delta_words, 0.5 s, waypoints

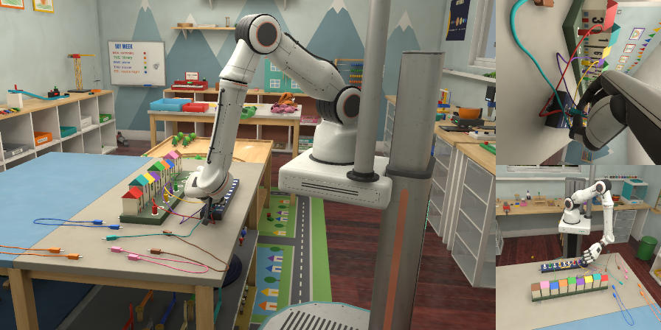R -108 524 1358, 39 56 73, -86 -6 51, 0, tips 24 52 154, 26 81 157, 9 64 89, -14 61 79, -31 60 72. Base. Camera 1338, 0 28 96, 100 -2 0

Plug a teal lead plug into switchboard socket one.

R left 4 down 3 near 6 tipaway 0t501509496i501491495m500500500r500500500l501500500 B500500500
